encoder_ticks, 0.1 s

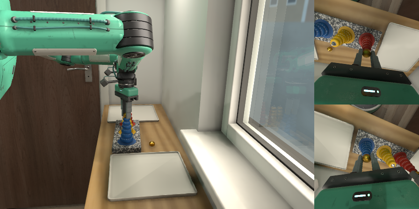R joints 91 7 -110 90 -88 70 -114, 536 68 150, -1 1 -100, -29 96 1, 25. L joints 60 46 -67 100 69 -93 40, 588 261 152, 1 0 -100, 16 99 0, 25. Torso joints 704. Base. Camera 304 -922 516, 33 89 -30, 94 -34 2
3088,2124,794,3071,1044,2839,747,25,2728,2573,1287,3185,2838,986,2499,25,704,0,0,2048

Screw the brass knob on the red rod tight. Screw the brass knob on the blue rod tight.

3092,2126,791,3073,1046,2836,1094,17,2750,2578,1260,3184,2855,999,2158,17,702,0,0,2048
